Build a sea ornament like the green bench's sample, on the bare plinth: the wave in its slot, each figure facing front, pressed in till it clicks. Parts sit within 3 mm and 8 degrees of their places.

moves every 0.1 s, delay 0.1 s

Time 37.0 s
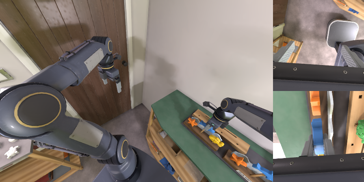C544 R611644313500600500581500558019e592547247 L464591351500600500579500439110e448535274

R499500499500500500500
hold
hold
hold
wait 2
R500489498
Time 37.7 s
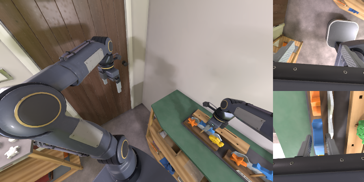C544 R611644313500600500581500558031e592547247 L464591351500600500579500439110e448535274

R500476498
R500464499
R498458498e490491489
R492459494
R484463488
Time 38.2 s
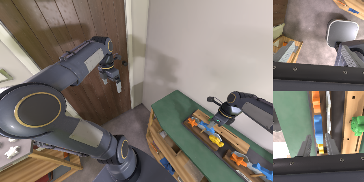C544 R611630313500600500581500558031e589544242 L464591351500600500579500439110e448535274

R479470484
R479479484
R487490490
R495497496
hold
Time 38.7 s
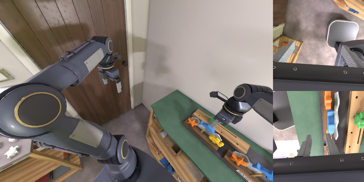C544 R602617306500600500581499558031e584539232 L464590351500600500579500439110e448535274

hold
hold
hold
hold
hold
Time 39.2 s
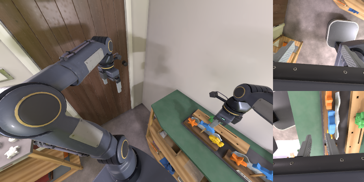C544 R602617306500600500581500558031e584539232 L464591351500600500579500439110e448535274

hold
hold
hold
